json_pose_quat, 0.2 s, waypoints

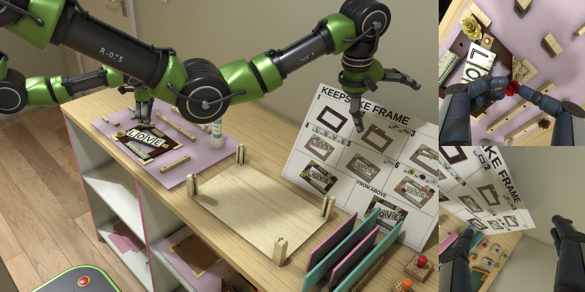R 721 -590 328, 61 -35 -71, 61 -36 71, 126, tips 0 -75 146, 12 74 147, -12 74 147. L 516 108 54, 1 0 -100, 78 62 1, 16, tips 0 17 128, 12 -13 131, -12 -17 130. Base. Camera -78 -876 769, 56 58 -60, 73 -69 1
{"right": {"position": [0.721, -0.590, 0.328], "rotation": [0.331, 0.801, 0.461, 0.191], "gripper": 0.126, "thumb": [0.000, -0.075, 0.146], "index": [0.012, 0.074, 0.147], "middle": [-0.012, 0.074, 0.147]}, "left": {"position": [0.516, 0.108, 0.054], "rotation": [0.003, 0.435, 0.900, 0.003], "gripper": 0.016, "thumb": [0.000, 0.017, 0.128], "index": [0.012, -0.013, 0.131], "middle": [-0.012, -0.017, 0.130]}, "base": [0.000, 0.000, 0.000]}

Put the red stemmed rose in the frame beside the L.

{"right": {"position": [0.721, -0.590, 0.327]}, "left": {"position": [0.447, 0.094, 0.053], "rotation": [0.002, 0.431, 0.902, -0.001], "gripper": 0.001, "thumb": [0.000, 0.009, 0.124], "index": [0.012, -0.005, 0.126], "middle": [-0.012, -0.009, 0.126]}}
